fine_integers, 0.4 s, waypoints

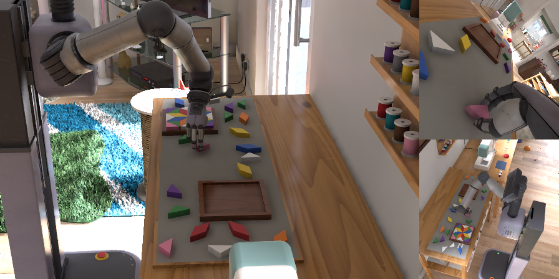R 418 -142 32, 0 0 -100, -23 -97 0, 20, tips 13 23 104, 20 55 105, 5 55 106, -8 34 52. Base. Camera 377 -1762 839, 4 90 -44, 100 -5 -1
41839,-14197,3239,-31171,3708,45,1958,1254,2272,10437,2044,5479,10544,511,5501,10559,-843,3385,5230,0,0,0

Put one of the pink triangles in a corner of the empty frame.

43127,-17475,6724,-31387,2149,39,456,1292,2723,10378,1993,5173,10477,511,5124,10416,-843,3485,5030,-20,-5,1
